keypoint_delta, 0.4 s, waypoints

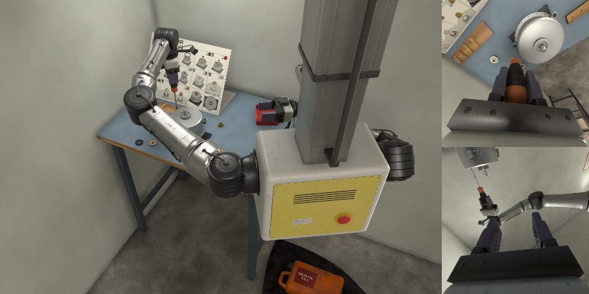R 122 914 1133, -99 0 -10, 10 0 -99, 56. L -227 852 1286, 1 100 0, 26 0 -97, 29. Base. Camera 1922, -3 69 72, 100 4 0

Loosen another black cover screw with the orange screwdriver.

R500500500501501499501500499 L499503502524500524476500476 B500500500
